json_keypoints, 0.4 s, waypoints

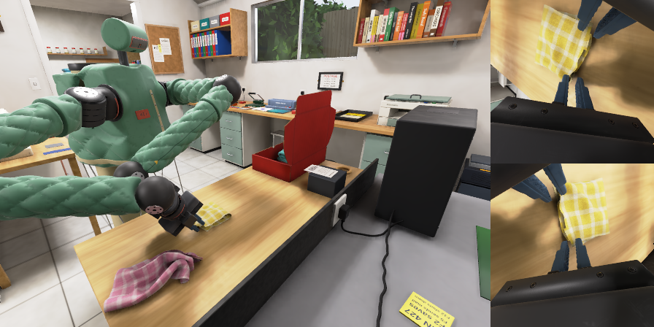R 645 -382 30, 8 57 -82, 38 74 55, 14. L 560 -348 28, 33 48 -82, -22 -80 -56, 14. Base. Camera 1003 -838 468, -36 85 -39, 92 38 -2
{"right": {"points": [635.7, -450.2, 128.1, 638.9, -394.7, 20.3, 652.0, -369.2, 39.3]}, "left": {"points": [521.3, -405.3, 125.8, 556.6, -361.5, 18.5, 564.2, -334.2, 37.5]}, "base": [0.0, 0.0, 0.000]}

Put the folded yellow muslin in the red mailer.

{"right": {"points": [636.0, -452.2, 148.0, 634.8, -407.0, 35.5, 648.1, -379.8, 51.6]}, "left": {"points": [519.7, -406.4, 145.6, 551.5, -373.8, 33.3, 560.2, -344.9, 49.3]}, "base": [-0.1, 0.0, 0.000]}
